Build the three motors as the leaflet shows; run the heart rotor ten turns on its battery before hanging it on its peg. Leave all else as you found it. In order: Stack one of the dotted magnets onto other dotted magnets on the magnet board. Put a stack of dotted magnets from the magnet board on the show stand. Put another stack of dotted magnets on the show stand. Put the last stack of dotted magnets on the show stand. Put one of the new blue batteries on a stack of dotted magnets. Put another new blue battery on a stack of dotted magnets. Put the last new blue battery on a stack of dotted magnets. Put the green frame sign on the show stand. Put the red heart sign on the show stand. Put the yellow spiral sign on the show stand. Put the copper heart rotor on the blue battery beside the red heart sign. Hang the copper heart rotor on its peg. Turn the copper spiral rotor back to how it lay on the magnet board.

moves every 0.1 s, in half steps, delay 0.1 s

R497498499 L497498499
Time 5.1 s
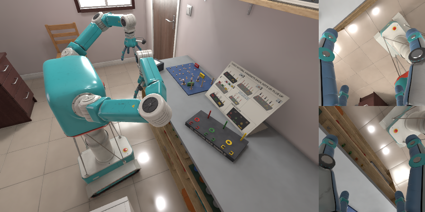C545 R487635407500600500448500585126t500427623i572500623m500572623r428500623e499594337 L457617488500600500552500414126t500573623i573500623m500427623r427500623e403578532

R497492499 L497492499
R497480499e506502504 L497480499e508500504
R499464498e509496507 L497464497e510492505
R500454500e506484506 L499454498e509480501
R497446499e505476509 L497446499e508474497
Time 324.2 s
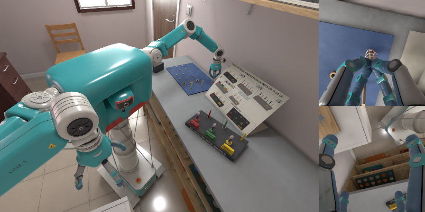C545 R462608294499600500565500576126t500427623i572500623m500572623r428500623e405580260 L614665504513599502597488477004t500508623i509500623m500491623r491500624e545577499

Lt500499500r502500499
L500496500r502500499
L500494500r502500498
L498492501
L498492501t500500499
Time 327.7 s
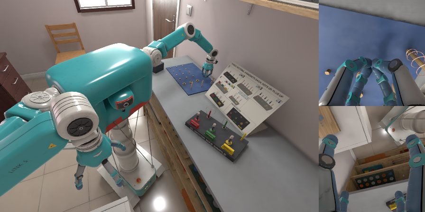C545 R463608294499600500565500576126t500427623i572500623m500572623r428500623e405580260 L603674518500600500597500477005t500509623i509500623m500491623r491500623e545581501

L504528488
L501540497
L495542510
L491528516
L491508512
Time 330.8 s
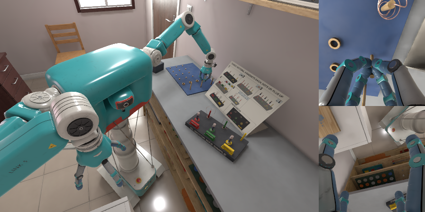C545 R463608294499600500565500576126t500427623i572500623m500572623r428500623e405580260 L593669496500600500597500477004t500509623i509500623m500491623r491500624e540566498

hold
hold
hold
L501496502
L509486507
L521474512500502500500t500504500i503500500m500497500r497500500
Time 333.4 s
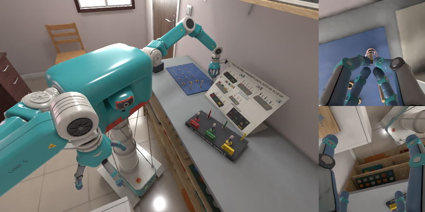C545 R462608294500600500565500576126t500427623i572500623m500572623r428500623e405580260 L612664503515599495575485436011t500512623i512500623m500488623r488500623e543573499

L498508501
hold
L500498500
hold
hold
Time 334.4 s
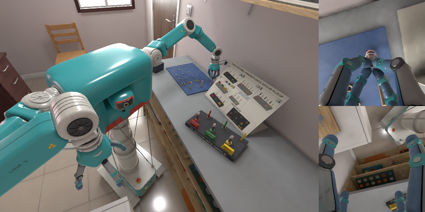C545 R463608294499600500565500576126t500427623i572500623m500572623r428500623e405580260 L612666503515599495576485436007t500511622i511500622m500491622r490500622e544575500

Lt500501500i499500500m500501500r501500500
Lt500500499
Lt500500501i499500500m500501500r501500500
Lt500499500i499500499m500502499r501500499
hold
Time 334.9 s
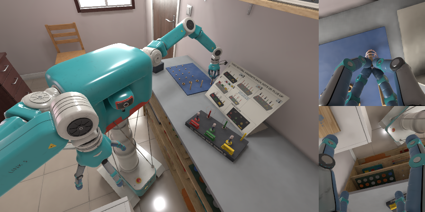C545 R462608294499600500565500576126t500427623i572500623m500572623r428500623e405580260 L612666503515599495576485436006t500511623i510500623m500491623r490500623e544575500

hold
Li499500500r501500500
hold
hold
hold
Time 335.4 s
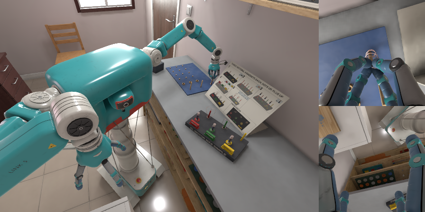C545 R462608294499600500565500576126t500427623i572500623m500572623r428500623e405580260 L612666503515599495576485436005t500510622i509500622m500492622r491500622e544575500

hold
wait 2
L498496501
L498494501
L499492503
hold
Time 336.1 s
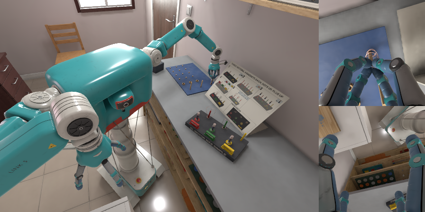C545 R462608294499600500565500576126t500427623i572500623m500572623r428500623e405580260 L612666503515599495576485436005t500510622i509500622m500492622r491500622e544575500

L500494500
hold
hold
hold
hold
Lt500501500i502500500m500498500r498500500
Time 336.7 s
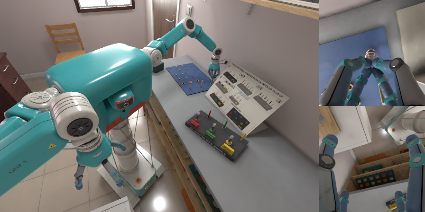C545 R462608294499600500565500576126t500427623i572500623m500572623r428500623e405580260 L612665503515599495576485436005t500510622i509500622m500492622r491500622e543574500

Lt500503501i504500501m500495501r496500501
Li504500501m500495501r496500501
Lt500503501
hold
L498498501500494500500t500501500i501500500r499500500
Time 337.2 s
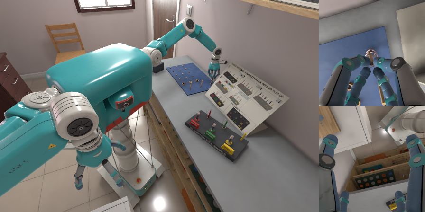C545 R462608294499600500565500576126t500427623i572500623m500572623r428500623e405580260 L612665503515599495576485436012t500513623i513500623m500488623r487500623e543574500

L500500500500486500500m500499500
L500500500501478502500
L499500498501474502500
L500500500501478502500
L500502500501488502500
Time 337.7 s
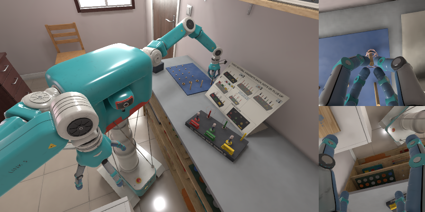C545 R463608294499600500565500576126t500427623i572500623m500572623r428500623e405580260 L613665503515599497584486448014t500514623i513500623m500486623r487500623e544575500

L500502500500494500500
hold
hold
hold
hold
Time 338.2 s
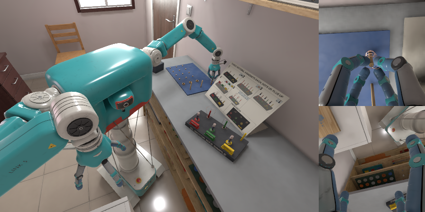C545 R462608294500600500565500576126t500427623i572500623m500572623r428500623e405580260 L613666503515599499588486454014t500514623i513500623m500486623r487500623e544575500

Lt500495500i495500500m500505500r505500500
hold
Lt500499500i495500500m500506500r505500500
Lt500501499i495500500m500506500r506500500
Li495500500m500506500r506500500
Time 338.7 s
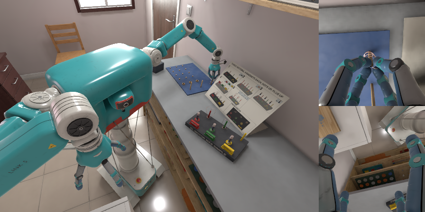C545 R462608294499600500565500576126t500427623i572500623m500572623r428500623e405580260 L613666503515599499587486454009t500512624i510500623m500490624r490500624e544575500

Li499500499m500501499r507500499
Lt500494498i495500497m500506497r505500497
Li494500496m500507495r506500495
hold
hold
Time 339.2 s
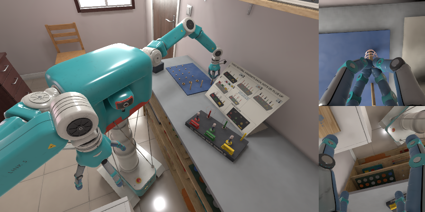C545 R462608294500600500565500576126t500427623i572500623m500572623r428500623e405580260 L613666503515599499588486454003t500510622i507500623m500493623r494500623e544575500

Li496500498m500505497r504500498
Li495500498m500506497r505500498
Lt500498499
Lm500507497r506500497
hold
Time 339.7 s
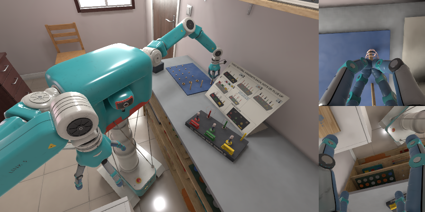C545 R462608294500600500565500576126t500427623i572500623m500572623r428500623e405580260 L613666503515599499588486454003t500509622i506500623m500492623r494500623e544575500

L500498500
L500492500
L500490500
Li494500497
hold
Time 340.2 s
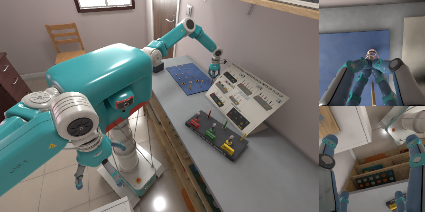C545 R463608294499600500565500576126t500427623i572500623m500572623r428500623e405580260 L613665503514599499588487454003t500509622i507500623m500493624r493500623e544575499

Li495500497r505500497
hold
Lt500499499i497500498m500504498r503500498
Lt500501500i499500500m500501500r501500500
Lt500502500i501500500m500499500r499500500
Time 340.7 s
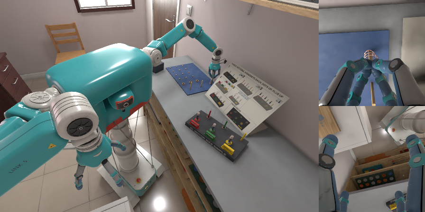C545 R462608294500600500565500576126t500427623i572500623m500572623r428500623e405580260 L613665503515599499587486454003t500508622i506500622m500492624r493500623e544574499

Lt500503500i503500500m500497500r498500500
Lt500504500i504500499m500496499r496500499
Li504500500r496500500
Li504500500m500496499r495500500
Lt500500501i504500501m500497500
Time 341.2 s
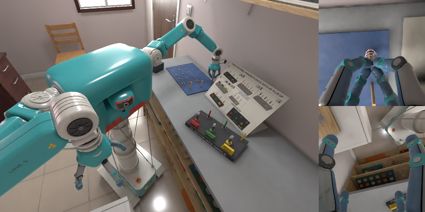C545 R462608294499600500565500576126t500427623i572500623m500572623r428500623e405580260 L613665503515599499587486454011t500513622i510500622m500489623r490500623e544574499

L500498500501502504500t500500501
L500500500507508513500
L500504500508510516500
L499506498507508513500
L499504498502506506500
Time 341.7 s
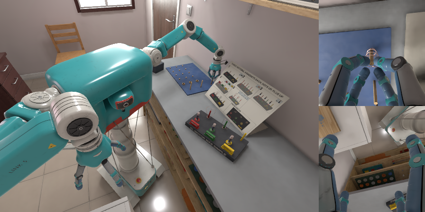C545 R463608294500600500565500576126t500427623i572500623m500572623r428500623e405580260 L613665503507600502586495449014t500513623i513500623m500486623r486500623e545578499

L500500500501502502500
Lt500502501
hold
Lt500503501
Lt500497501i495500500m500505500r505500500
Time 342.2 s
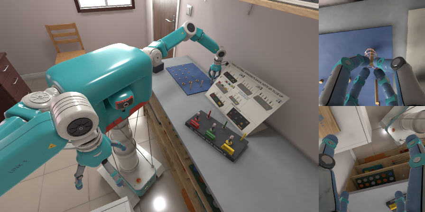C545 R462608294500600500565500576126t500427623i572500623m500572623r428500623e405580260 L613666503504600503585498447013t500512622i514500623m500486623r486500623e546580499

hold
Lt500497501i495500500m500505500r505500500
Lt500498499i495500498m500505498r505500498
hold
Lt500497499i495500498m500504498r504500498
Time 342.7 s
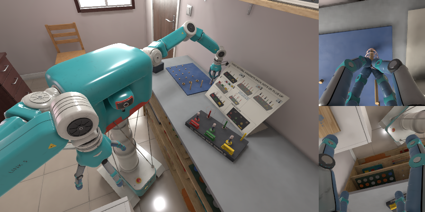C545 R462608294499600500565500576126t500427623i572500623m500572623r428500623e405580260 L613666503505600503585498447005t500509623i510500624m500491623r491500623e546580499

hold
hold
L498500501
hold
L498498501
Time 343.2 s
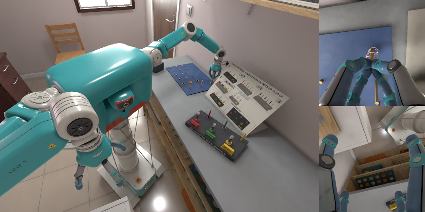C545 R462608294500600500565500576126t500427623i572500623m500572623r428500623e405580260 L613666503505600503585498447002t500507623i508500623m500492622r492500622e546580499

L498496501498484501500
L498496501497446499500
L498496501497414497500
L498496501497402497500
L500496500497430499500m500502499r502500499
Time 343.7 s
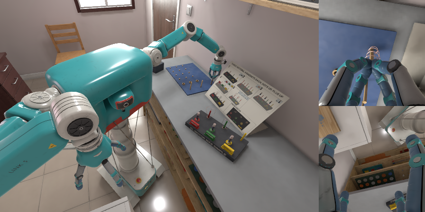C545 R463608294499600500565500576126t500427623i572500623m500572623r428500623e405580260 L613666503505600503598496481002t500508623i508500623m500492622r492500622e546580499

L500496500500508500500t500499499i498500499
L498496501503574501500
L498496501503596503500
L500496500503600503500t500498499i497500499m500503499r503500499
L500496500505602502500t500497499
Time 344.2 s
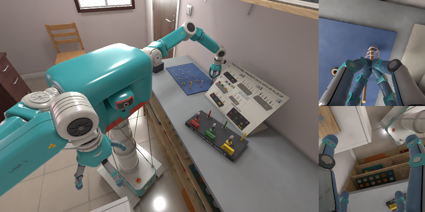C545 R462608294499600500565500576126t500427623i572500623m500572623r428500623e405580260 L613665503504600503594497466003t500508623i508500623m500492623r492500622e546580499

L498496501505598502500
L498496501503592503500t500498499
L500496500501556502500t500499499r503500499
L500498500499482498500i498500499m500502499r502500499
L498498501497424497500
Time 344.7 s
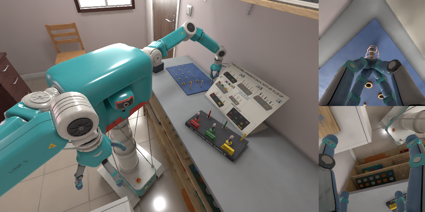C545 R463608294499600500565500576126t500427623i572500623m500572623r428500623e405580260 L613665503504600503540501408002t500507623i508500623m500492623r492500623e546580499

L498496501495402498500i499500499m500501499
L498496501495400498500
L498496501497400497500i498500499m500502499
L498496501497402497500i497500498m500503498r503500498
L500498500497410497500t500498499
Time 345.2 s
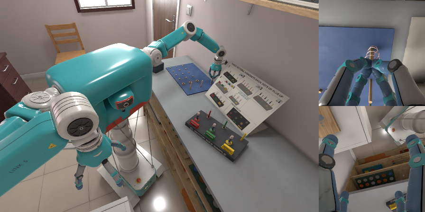C545 R463608294499600500565500576126t500427623i572500623m500572623r428500623e405580260 L613665503504600503595497470003t500508623i508500623m500492623r492500623e546580499

L500498500497444499500
L498496501500516500500i497500499m500503499
L498496501503576501500
L498496501503598503500r503500499
L498498501503584503500
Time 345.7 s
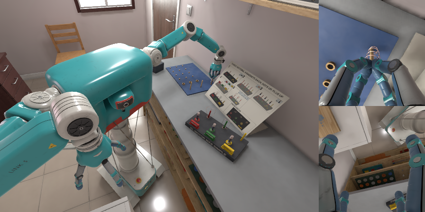C545 R463608294499600500565500576126t500427623i572500623m500572623r428500623e405580260 L613665503505600503599496484003t500508623i507500623m500492623r492500623e546580499

L498498501503546501500
hold
hold
L501498497
hold
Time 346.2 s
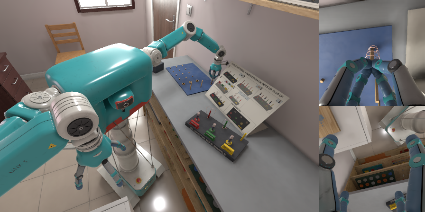C545 R463608294499600500565500576126t500427623i572500623m500572623r428500623e405580260 L613665503504600503585498447003t500508623i507500623m500492623r492500623e546580499

L501498497
Lt500498499
hold
hold
L498498501m500504498r504500498
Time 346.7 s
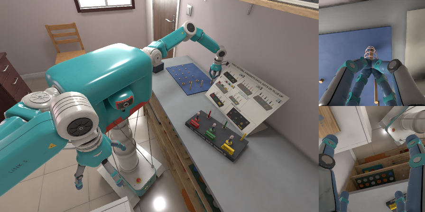C545 R462608294499600500565500576126t500427623i572500623m500572623r428500623e405580260 L613665502504600503585498447002t500508623i507500623m500492623r492500623e546580499

Lt500496498i494500497m500506497r506500497
L498500501t500495497i492500495m500508495r509500495
Lt500494497i491500495m500509495
Lr508500495
Lt500494497i491500495m500508496r509500495
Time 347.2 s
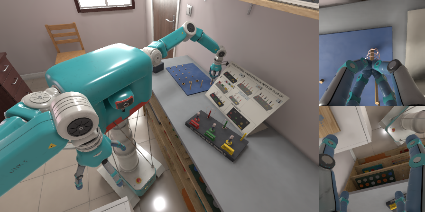C545 R462608294499600500565500576126t500427623i572500623m500572623r428500623e405580260 L613666502504600503585498447000t500506622i506500622m500495621r494500622e546580499

Lt500493496i490500494m500509495r510500494
Li489500494
Lr510500494
hold
hold
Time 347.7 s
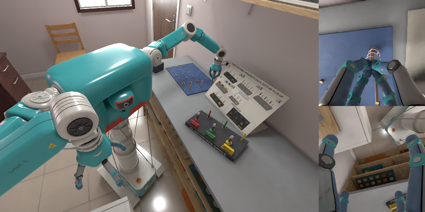C545 R462608294499600500565500576126t500427623i572500623m500572623r428500623e405580260 L613666502504600503585498447000t500506622i506500622m500495621r494500622e546580499

L500494500
L500490500
hold
hold
L498492501t500494496i492500495r510501494
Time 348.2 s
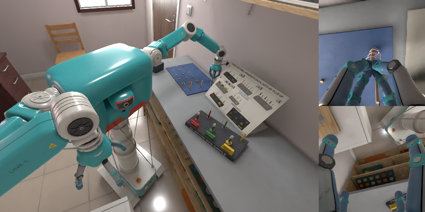C545 R463608294499600500565500576126t500427623i572500623m500572623r428500623e405580260 L613665502504600503585498447000t500506622i504500621m500496621r493500622e546580499

Lt500493496i491500494m500509495r511501493
L499496503i490500494
L494498513t500496498i494500496m500505497r506500496
L493500517t500498499i494500497m500504498r505500498
L503500501t500500502i498500501m500500502r497500502
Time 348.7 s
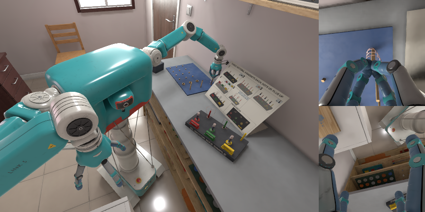C545 R462608294500600500565500576126t500427623i572500623m500572623r428500623e405580260 L613664503504600503585498447000t500505621i507500622m500495621r494500622e546579499

L511498483t500497501i496500500m500502501
L504496494i495500500m500504501
L498498507t500497498i494500497m500504498r505500498
Lt500494495i489500493m500508494r511500494
Lt500492494i486500491m500511492r515500492
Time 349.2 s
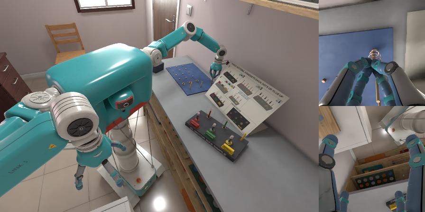C545 R463608294499600500565500576126t500427623i572500623m500572623r428500623e405580260 L613664503504600503585498447000t500506624i508500625m500494624r490500624e546580499

Lt500494497i490500494m500508495r510500495
L500494500500498500500t500494497i488500494m500509495r510500495
L499482498499492498500t500493496i487500492m500510494r511500494
L499470496499488496500
L497468497500482494500t500497498i493500495m500505497r506500497
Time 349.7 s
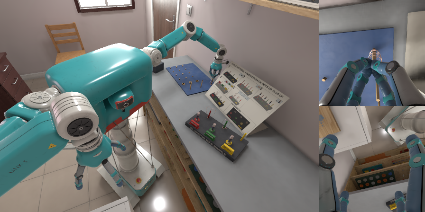C545 R463608294499600500565500576126t500427623i572500623m500572623r428500623e405580260 L613663503505600503586497450000t500505623i507500624m500494623r493500623e546579499

L497474497500482494500t500504499i501500498m500498499r498500499
L497486499499490496500t500507500i505500499m500494500r494500500
L500494500r495500500
Lt500504501m500495501
L500498500
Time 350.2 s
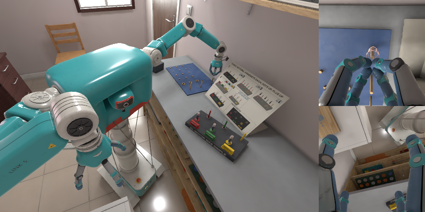C545 R462608294499600500565500576126t500427623i572500623m500572623r428500623e405580260 L613658502508600503591494459008t500511623i510500623m500490622r489500623e544573499

hold
hold
hold
hold
hold
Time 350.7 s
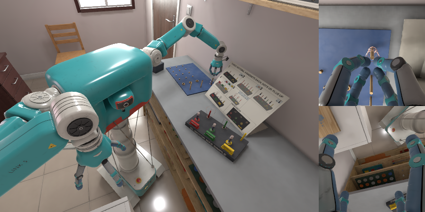C545 R463608294499600500565500576126t500427623i572500623m500572623r428500623e405580260 L613658502508600503591494459012t500513623i512500623m500487623r487500623e544574499

hold
hold
hold
hold
hold
